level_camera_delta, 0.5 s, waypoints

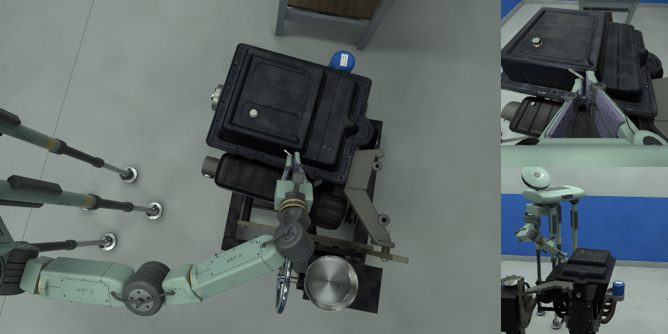R 108 862 161, 8 59 80, 99 1 -10, 4. Camera 1885, 0 99 17, 100 0 0

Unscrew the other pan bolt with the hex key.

R500489502499527500496
